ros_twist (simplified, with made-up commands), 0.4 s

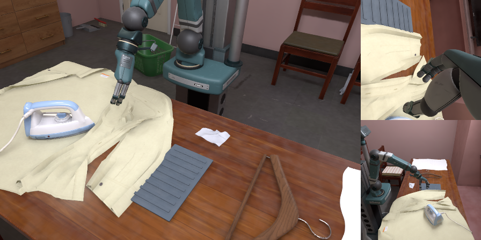R 560 14 180, 11 -39 -92, 81 56 -14, 56, tips 15 11 125, 21 82 125, 4 82 125. Camera 1136 580 662, -70 -40 -59, -51 86 3

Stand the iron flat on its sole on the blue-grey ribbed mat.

twist: {linear: {x: 0.112, y: -0.198, z: 0.048}, angular: {x: -0.25, y: 0.01, z: 0.03}}
gripper: {position: 0.056}
thumb: {thumb_x: 0.000, thumb_y: 0.000, thumb_z: 0.000}
index: {index_x: 0.000, index_y: 0.000, index_z: 0.000}
middle: {middle_x: 0.000, middle_y: 0.000, middle_z: 0.000}
